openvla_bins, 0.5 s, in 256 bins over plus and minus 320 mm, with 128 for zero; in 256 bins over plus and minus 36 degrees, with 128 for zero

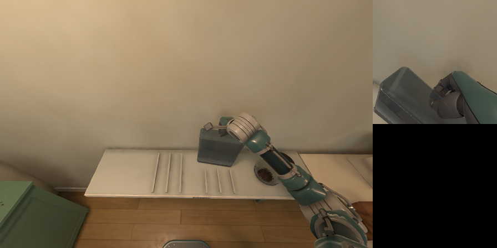R 165 50 638, 1 62 79, 4 -78 62, 0, tips 16 47 122, 20 59 124, 4 57 125, -12 55 121, -28 57 110. Base. Head 0 47. Camera 1606, 0 -68 -73

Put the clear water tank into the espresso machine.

127 127 121 111 127 128 0 128 128 128 128 128 128 128 128 128 128 128 128 128 128 128 128 128 128 128 128
